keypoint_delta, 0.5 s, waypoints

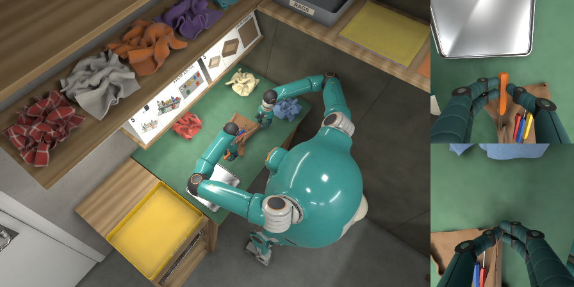R 284 1391 954, -1 100 0, 79 1 -61, 0, tips 0 -9 146, 12 4 147, -12 4 147. L 84 1364 738, -1 100 -1, -73 0 69, 10, tips 0 15 145, 12 -12 146, -12 -12 146. Base. Camera 1422, 1 86 51, 100 -1 0

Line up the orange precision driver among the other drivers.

R501500501501500500501500500t500519490i500484492m500487494 L495489497506499488491499501t500483492i500513494m500512494 B500500500
